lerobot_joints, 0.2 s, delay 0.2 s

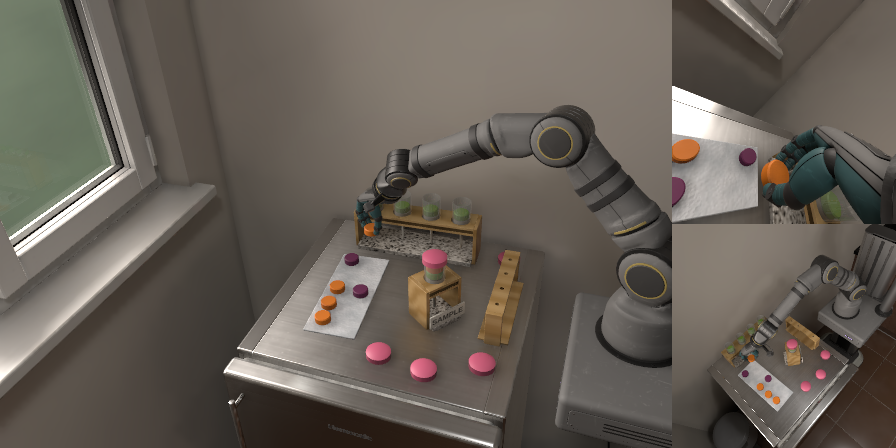R joints 21 38 14 81 -43 33 54, 620 -138 127, 0 0 -100, 82 -58 0, 28, tips 13 19 104, 18 59 105, 3 60 105. Torso joints 574. Base. Camera 177 933 906, 37 -75 -55, -92 -39 -8
{"j1.pos": 20.9, "j2.pos": 37.8, "j3.pos": 14.3, "j4.pos": 81.5, "j5.pos": -43.4, "j6.pos": 33.3, "j7.pos": 54.2, "grip.pos": 35, "thumb_x.pos": 12.5, "thumb_y.pos": 18.7, "thumb_z.pos": 104.2, "index_x.pos": 18.2, "index_y.pos": 59.3, "index_z.pos": 105.0, "middle_x.pos": 2.9, "middle_y.pos": 60.1, "middle_z.pos": 105.2, "t1.pos": 573.7, "forward.pos": 0.0, "left.pos": 0.0, "turn_left.pos": 0.0}

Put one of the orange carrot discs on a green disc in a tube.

{"j1.pos": 31.8, "j2.pos": 21.0, "j3.pos": 14.6, "j4.pos": 98.2, "j5.pos": -36.4, "j6.pos": 31.0, "j7.pos": 47.8, "grip.pos": 17, "thumb_x.pos": 13.4, "thumb_y.pos": 31.1, "thumb_z.pos": 101.7, "index_x.pos": 17.0, "index_y.pos": 51.7, "index_z.pos": 103.1, "middle_x.pos": 3.1, "middle_y.pos": 55.4, "middle_z.pos": 104.0, "t1.pos": 573.7, "forward.pos": 0.0, "left.pos": -0.2, "turn_left.pos": 0.0}
